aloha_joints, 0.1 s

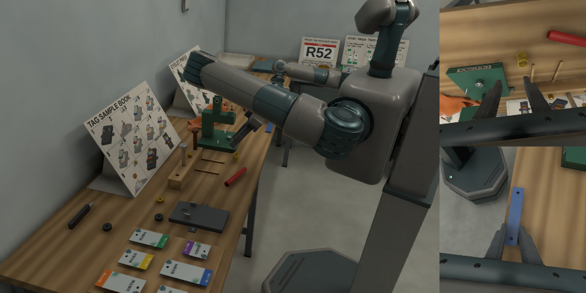R joints 51 57 -47 96 -86 96 -80, 551 -355 19, -15 38 -91, 93 37 0, 27. L joints 102 6 -113 126 -114 93 -35, 517 22 78, 53 21 -82, -38 92 -1, 49. Torso joints 599. Base. Camera -134 1020 751, 51 -70 -51, -80 -60 3
[1.783, 0.102, -1.969, 2.200, -1.997, 1.632, -0.605, 0.38, 0.882, 0.996, -0.816, 1.670, -1.498, 1.677, -1.391, 0.21, 0.599, 0.000, 0.000, 0.000]

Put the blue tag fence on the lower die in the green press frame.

[1.792, 0.368, -1.953, 2.341, -1.926, 1.533, -0.696, 0.38, 0.946, 0.967, -0.812, 1.673, -1.482, 1.726, -1.339, 0.00, 0.599, 0.000, 0.000, 0.000]
